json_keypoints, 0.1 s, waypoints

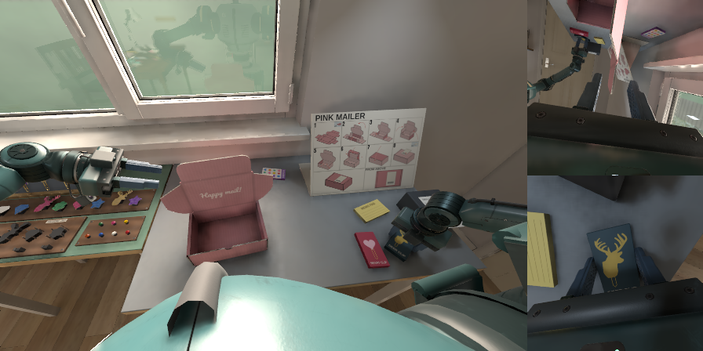R 251 -508 17, 9 -19 -98, -90 -44 1, 57. L 483 153 240, -1 -91 -41, 100 -3 4, 40. Base. Head -15 45. Camera 108 -21 560, 68 -18 -71, -26 -97 0
{"right": {"points": [240.9, -484.4, 134.5, 285.7, -490.6, 16.9, 216.9, -524.5, 17.5]}, "left": {"points": [484.7, 262.6, 289.6, 513.4, 152.3, 241.5, 453.4, 154.0, 239.1]}, "base": [0.0, 0.0, 0.000], "head": [-0.261, 0.783]}

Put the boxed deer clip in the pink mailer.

{"right": {"points": [251.3, -458.6, 178.5, 295.5, -461.9, 60.9, 231.4, -500.0, 61.5]}, "left": {"points": [484.4, 262.7, 289.9, 513.1, 152.4, 241.8, 453.0, 154.2, 239.4]}, "base": [-0.5, -0.1, -0.001], "head": [-0.251, 0.769]}
